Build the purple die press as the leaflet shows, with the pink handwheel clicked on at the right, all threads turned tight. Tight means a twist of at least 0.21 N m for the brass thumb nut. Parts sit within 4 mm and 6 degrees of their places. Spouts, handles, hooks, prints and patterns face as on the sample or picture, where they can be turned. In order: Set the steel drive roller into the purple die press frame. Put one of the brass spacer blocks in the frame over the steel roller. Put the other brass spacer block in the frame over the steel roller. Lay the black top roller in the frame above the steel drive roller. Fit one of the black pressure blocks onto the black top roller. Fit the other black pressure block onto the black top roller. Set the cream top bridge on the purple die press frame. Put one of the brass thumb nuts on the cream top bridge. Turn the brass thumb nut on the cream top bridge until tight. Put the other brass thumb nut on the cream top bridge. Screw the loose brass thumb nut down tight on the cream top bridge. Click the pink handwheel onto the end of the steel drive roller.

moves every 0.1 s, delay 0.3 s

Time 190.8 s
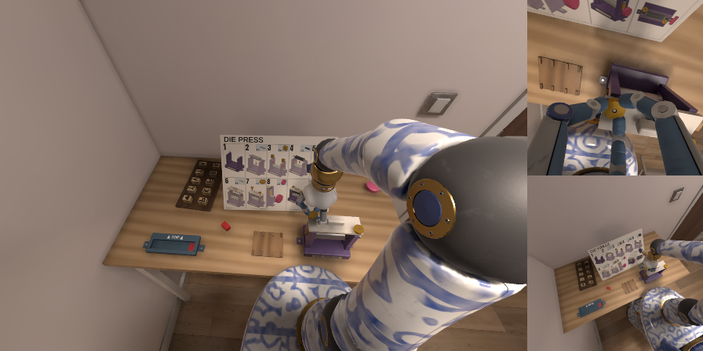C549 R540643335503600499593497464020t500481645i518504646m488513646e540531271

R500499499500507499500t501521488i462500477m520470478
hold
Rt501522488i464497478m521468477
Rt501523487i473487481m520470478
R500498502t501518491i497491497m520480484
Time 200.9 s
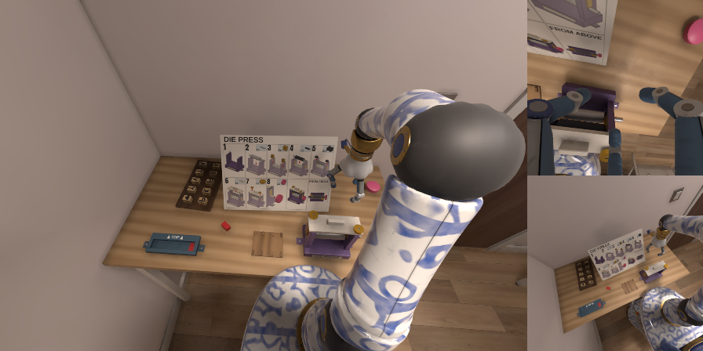C549 R572639358507600498594492466071t500457646i538522646m462521647e548537292

R542518530500495497500
R541518530501495497500
R541520529501495497500
R539522528500495498500
R538526527500495498500
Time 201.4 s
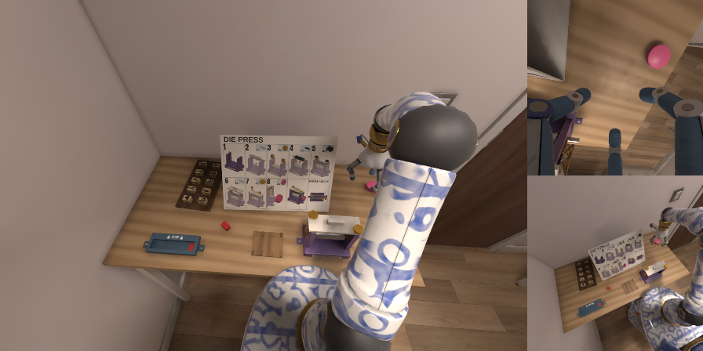C549 R595647374512599496596488475071t500457646i538522646m462521647e558549309

R533529525500495497500
R523527517
R512522509501498498500
R504512503501499499500
R501504501
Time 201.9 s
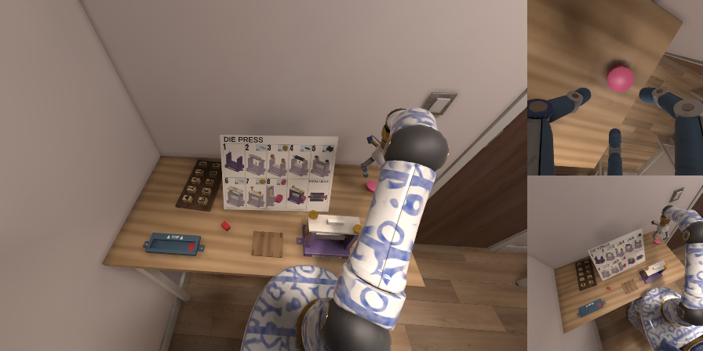C549 R614658387515599496597485483071t500457646i538522646m462521647e570568324

hold
R499500500
hold
hold
R500508500
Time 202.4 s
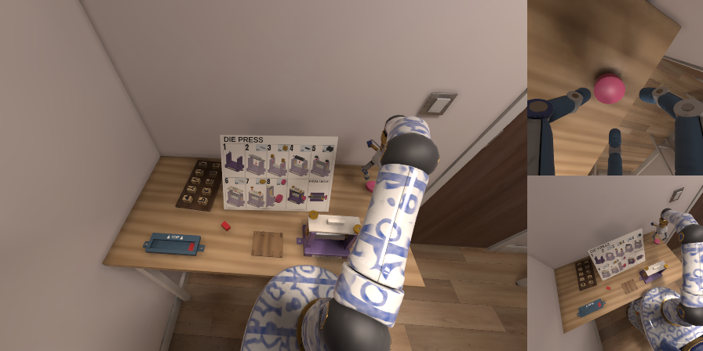C549 R619666391517599497597483485071t500457646i538522646m462521647e572574326

R499517500
R499525500
R499527500
R500523499
R500515500
